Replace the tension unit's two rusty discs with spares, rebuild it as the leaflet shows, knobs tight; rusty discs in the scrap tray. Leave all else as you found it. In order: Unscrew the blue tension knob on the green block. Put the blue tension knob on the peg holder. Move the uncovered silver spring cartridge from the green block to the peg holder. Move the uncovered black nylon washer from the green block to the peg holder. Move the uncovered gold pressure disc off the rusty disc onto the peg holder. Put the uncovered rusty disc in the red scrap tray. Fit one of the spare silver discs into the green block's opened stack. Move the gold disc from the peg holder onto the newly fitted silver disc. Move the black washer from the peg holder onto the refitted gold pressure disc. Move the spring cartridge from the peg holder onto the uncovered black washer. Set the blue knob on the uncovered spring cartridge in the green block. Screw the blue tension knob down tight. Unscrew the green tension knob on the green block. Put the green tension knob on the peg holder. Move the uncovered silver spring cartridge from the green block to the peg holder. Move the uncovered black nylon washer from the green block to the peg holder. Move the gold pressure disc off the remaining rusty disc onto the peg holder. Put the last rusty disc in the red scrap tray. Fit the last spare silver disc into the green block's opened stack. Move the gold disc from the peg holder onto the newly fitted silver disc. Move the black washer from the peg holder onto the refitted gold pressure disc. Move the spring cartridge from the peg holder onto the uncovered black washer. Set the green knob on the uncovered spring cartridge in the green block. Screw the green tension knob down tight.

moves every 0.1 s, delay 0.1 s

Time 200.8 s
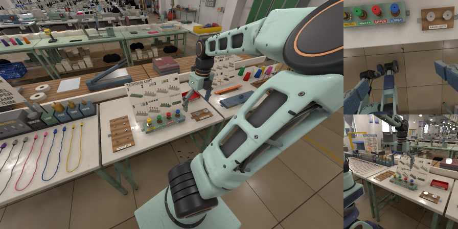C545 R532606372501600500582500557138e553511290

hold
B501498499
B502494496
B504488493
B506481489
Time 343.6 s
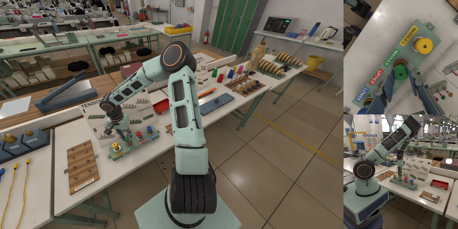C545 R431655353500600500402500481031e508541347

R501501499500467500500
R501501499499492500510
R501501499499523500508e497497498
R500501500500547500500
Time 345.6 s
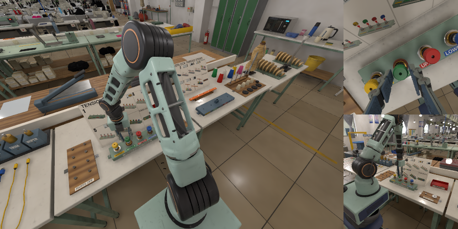C545 R432656353500600500599500512039e484521323

R500500500500558500500
R500500499500558500500
R499500499500558500500
R500500500500558500500e489498488
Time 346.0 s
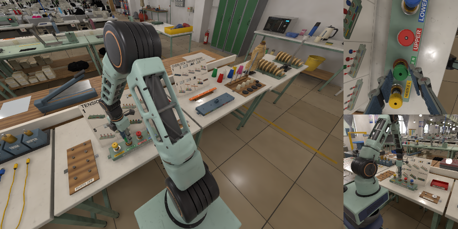C545 R432656353500600499578500438039e479520318

R500499501500559501500
R501499500500554501487
R500500499500533500500
R500501500500511499500
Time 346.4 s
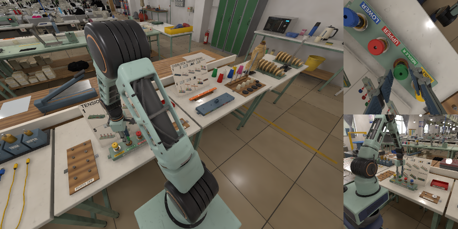C545 R432655353499600500497500400036e474519312

hold
hold
hold
R500500500500474500500
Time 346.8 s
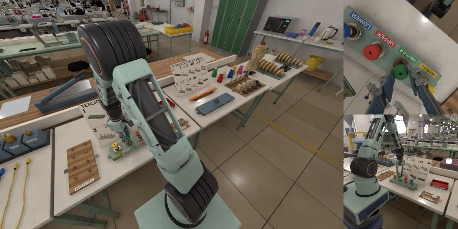C545 R432655353500600500493500400031e473519312

R500500500500450500500
R500501500500443500500
R500501500500442500500e515502515
R500501500500441500500
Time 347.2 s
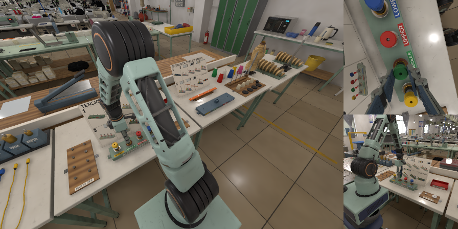C545 R432655353500600500568500427031e478520317

R500501500500441500500
R500501500500441500500e515504516
R500501500500442499500
R500501500500441499500
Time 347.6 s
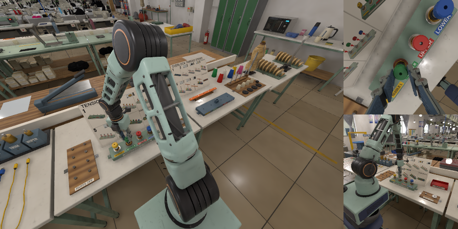C545 R432655353500600500600500497031e483521322

R500501500500442500500e516507516
R501501500500442500500
R500501500500442500500
R500501500500441499500e515510517
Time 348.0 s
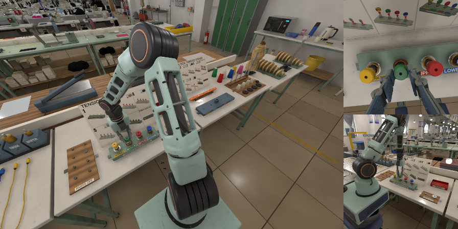C545 R432655353500600500556500583031e491524330

R500501500501441499500
R501501499500441500500
R501501499500442500500
R501501499500441500500e516514517
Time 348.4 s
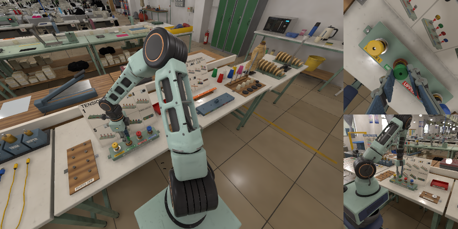C545 R432655353500600500471500596031e497529336

R501501499500440500500
R501501499500442500500
R501502499500442499500e514518515
R501502499500442499500
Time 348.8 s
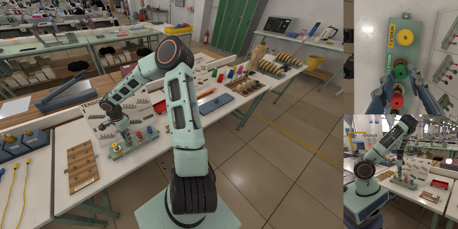C545 R431655353500600500407500536031e504535343

R501502499500442499500
R501502499499442499500
R501502499499445499500e511519513
R502502499500465499500
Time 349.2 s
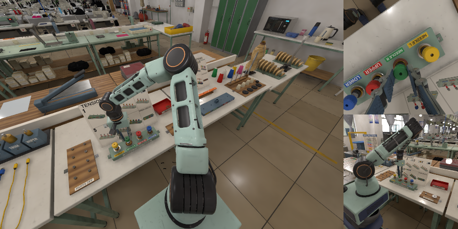C545 R431655353500600500412500452031e509543348

R502502499500493500510
R502502499499524500508
R501502499499547500500e491488492
R499499500500556500500
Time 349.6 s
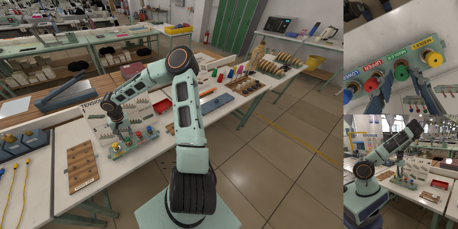C545 R432655353499600500403499476039e508541347

R500499500500560500500
R500500500500559500500e487485488
R499500500500559500500
R500500500499558500500
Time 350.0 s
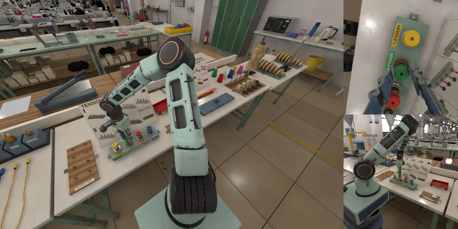C545 R432656353500600500421500561039e502534341

R500499500500559501500
R500499500500558500500e487487486
R499499500500558500500
R499500500500559500500
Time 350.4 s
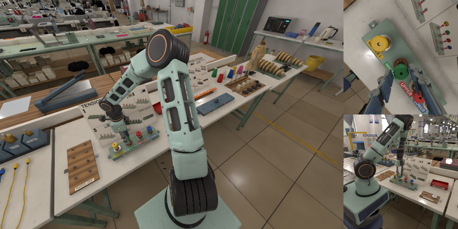C545 R432655353500600500499500600039e496528335

R500500500500559501500
R500500500500558501500
R500500500499558500500e488493487
R500499500499558500500
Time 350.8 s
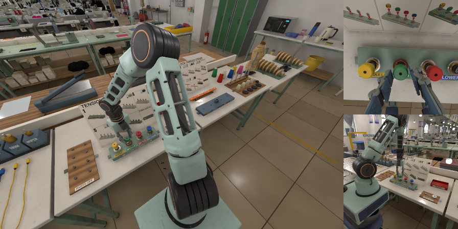C545 R432655353500600500578500563039e489523328

R500499500500558500500
R500500500500558500500
R500500500500557501500e488495488
R500500500500558501500
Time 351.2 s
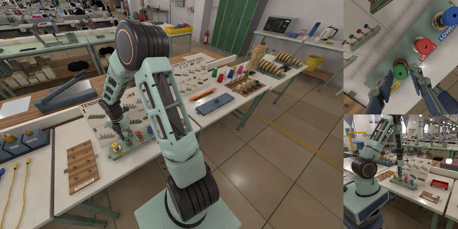C545 R432655353500600500598500479039e483521322

R500500499500559500500
R499500500500558500500
R499499501500558500500
R500499500500558500500e489499488
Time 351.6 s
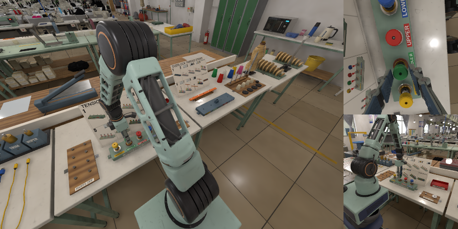C545 R432655353500600500544500410039e476519315

R500500499500554501487
R501501500500534501500
R500500500500511500500
hold
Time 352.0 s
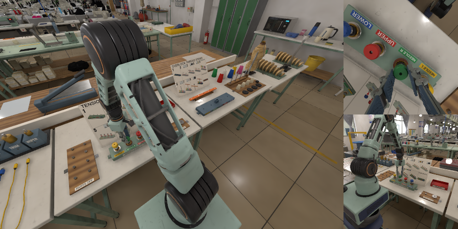C545 R432655353500600500493500400031e474519312

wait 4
R500500499
hold
hold
R500500499500475499500
R500500499500450499500
